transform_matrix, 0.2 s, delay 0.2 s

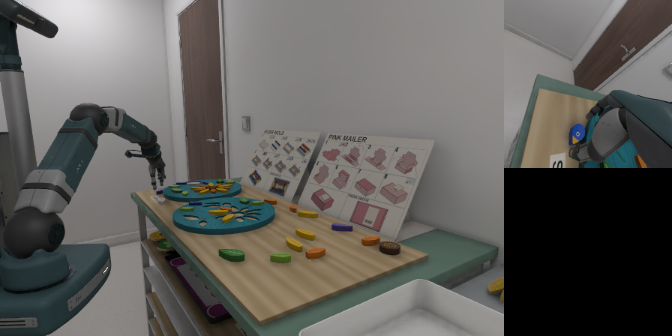R 136 695 53, -1 -2 -100, 14 99 -2, 36, tips 15 12 125, 15 82 125, 6 43 74. Base. Camera 551 -696 362, -1 98 -17, 100 0 -3
matrix: -0.990 0.137 -0.008 0.136 0.138 0.990 -0.021 0.695 0.005 -0.022 -1.000 0.053; gripper: 0.036; thumb: 0.015 0.012 0.125; index: 0.015 0.082 0.125; middle: 0.006 0.043 0.074
base: 0.000 0.000 0.000

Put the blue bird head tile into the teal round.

matrix: -0.989 0.146 -0.013 0.136 0.146 0.989 -0.010 0.696 0.012 -0.012 -1.000 0.038; gripper: 0.028; thumb: 0.015 0.018 0.125; index: 0.015 0.077 0.125; middle: 0.006 0.044 0.074
